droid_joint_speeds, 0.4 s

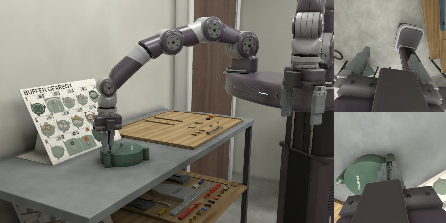R joints 3 70 24 38 0 49 -92, 593 -216 67, 0 0 -100, 100 -2 0, 12. L joints 39 -4 28 129 0 28 -39, 248 341 274, 0 0 -100, 0 -100 0, 94. Torso joints 867. Base. Camera 973 1089 483, -42 -89 -20, -91 42 1

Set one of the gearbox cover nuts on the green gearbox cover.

[0.00, 0.03, 0.00, -0.01, 0.00, -0.01, 0.00, 0.92, 0.00, 0.00, 0.00, 0.00, 0.00, 0.00, 0.00, 0.00, 0.000, 0.000, 0.000, 0.000]
